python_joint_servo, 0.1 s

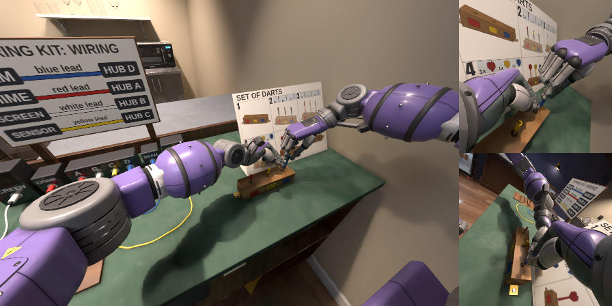R joints 140 85 -117 89 140 -70 -79, 443 -373 111, 7 19 -98, 31 93 20, 0, tips 16 36 125, 16 57 127, 6 44 70, -10 41 63. L joints 103 -11 -93 62 94 -22 48, 454 -359 77, -46 -67 -58, -83 56 0, 0, tips 12 -44 124, 17 -51 125, 6 -44 67, -10 -41 60. Torso joints 415. Base. Head -24 38. Camera 171 -34 428, 72 -32 -62, -41 -91 0
right.servo_j([2.437, 1.479, -2.046, 1.550, 2.441, -1.225, -1.381])
right.gripper.move(0.000)
right.move_thumb(0.016, 0.036, 0.125)
right.move_index(0.016, 0.057, 0.127)
right.move_middle(0.006, 0.044, 0.070)
right.move_ring(-0.010, 0.041, 0.063)
left.servo_j([1.791, -0.193, -1.624, 1.087, 1.639, -0.383, 0.833])
left.gripper.move(0.000)
left.move_thumb(0.012, -0.044, 0.124)
left.move_index(0.017, -0.051, 0.125)
left.move_middle(0.006, -0.044, 0.067)
left.move_ring(-0.010, -0.041, 0.060)
torso.move(0.415)
base.move(0.000, 0.000, 0.000)
head.move(-0.424, 0.665)

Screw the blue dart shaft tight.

right.servo_j([2.436, 1.479, -2.047, 1.546, 2.444, -1.227, -1.385])
right.gripper.move(0.001)
right.move_thumb(0.009, 0.036, 0.125)
right.move_index(0.022, 0.058, 0.126)
left.servo_j([1.789, -0.203, -1.628, 1.080, 1.634, -0.378, 0.839])
left.move_thumb(0.015, -0.050, 0.123)
left.move_index(0.017, -0.048, 0.124)
head.move(-0.422, 0.664)
